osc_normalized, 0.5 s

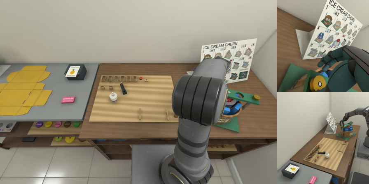R 467 -209 1046, 0 0 -100, 77 -64 0, 43, tips 0 7 103, 20 62 105, 5 62 105. Base. Head 0 52. Camera 12 156 1543, 62 0 -79, 0 -100 0

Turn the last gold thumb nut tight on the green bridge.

[-0.198, -0.206, -0.008, 0.000, 0.000, 0.000, 0.18, -0.003, 0.000, 0.000, 0.000, 0.000, 0.000, 0.000, 0.000, 0.000, 0.003, 0.001, 0.002, 0.000, 0.000]
